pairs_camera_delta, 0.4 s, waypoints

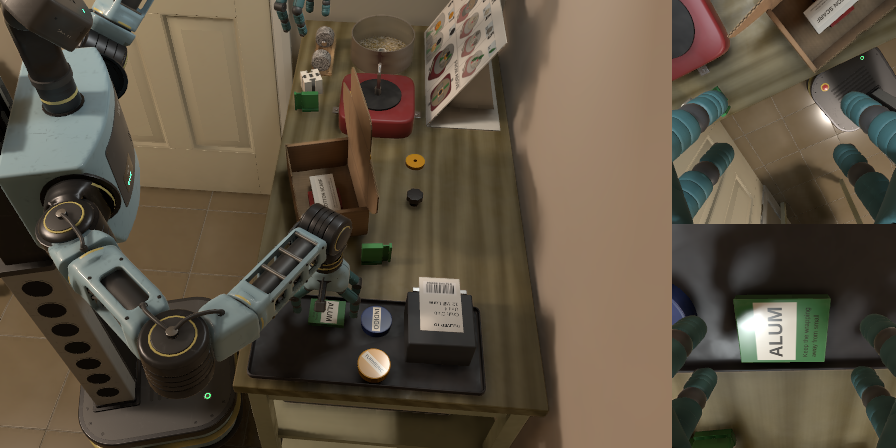R -18 147 1151, 0 63 78, -100 -8 6, 89, tips 19 -53 131, 19 53 131, -19 53 131, -19 -53 131. L -58 -400 1181, 5 69 72, -51 64 -58, 65, tips 19 41 131, 19 -41 131, -19 -41 131, -19 41 131. Base. Camera 1040, 0 -63 -78

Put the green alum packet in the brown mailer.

R: position x=+0 y=-2 z=+1 grip=+1 thumb thumb_x=+0 thumb_y=-1 thumb_z=+0 index index_x=+0 index_y=+0 index_z=+0 middle middle_x=+0 middle_y=+1 middle_z=+0 ring ring_x=+0 ring_y=+0 ring_z=+0 | L: position x=+0 y=+0 z=+0 grip=+1 thumb thumb_x=+0 thumb_y=+0 thumb_z=+0 index index_x=+0 index_y=+0 index_z=+0 middle middle_x=+0 middle_y=+0 middle_z=+0 ring ring_x=+0 ring_y=+0 ring_z=+0 | base forward=+0 left=+0 turn_left=+0.0
